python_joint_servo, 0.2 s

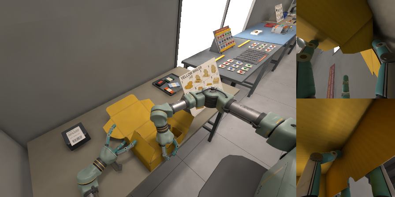R joints 87 15 -96 84 -99 104 36, 430 -4 23, -42 11 -90, -91 -1 42, 27, tips 0 -20 144, 19 13 146, -19 11 146. L joints 49 30 -37 58 -64 80 52, 636 130 100, 22 -97 7, 28 0 -96, 142, tips 0 80 146, 70 -41 146, -69 -39 146. Torso joints 266. Base. Camera 215 281 703, 60 -49 -64, -67 -74 -6
right.servo_j([1.525, 0.255, -1.672, 1.468, -1.731, 1.816, 0.622])
right.gripper.move(0.027)
right.move_thumb(0.000, -0.020, 0.144)
right.move_index(0.019, 0.013, 0.146)
right.move_middle(-0.019, 0.011, 0.146)
left.servo_j([0.857, 0.525, -0.642, 1.006, -1.112, 1.391, 0.912])
left.gripper.move(0.142)
left.move_thumb(0.000, 0.080, 0.146)
left.move_index(0.070, -0.041, 0.146)
left.move_middle(-0.069, -0.039, 0.146)
torso.move(0.266)
base.move(0.000, 0.000, 0.000)

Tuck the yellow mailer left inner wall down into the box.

right.servo_j([1.517, 0.252, -1.675, 1.461, -1.725, 1.818, 0.611])
right.gripper.move(0.029)
right.move_thumb(0.000, -0.024, 0.146)
right.move_index(0.019, 0.012, 0.146)
right.move_middle(-0.018, 0.011, 0.146)
left.servo_j([0.889, 0.524, -0.668, 1.032, -1.137, 1.466, 0.801])
left.move_thumb(0.000, 0.079, 0.146)
left.move_index(0.067, -0.038, 0.147)
left.move_middle(-0.069, -0.039, 0.147)
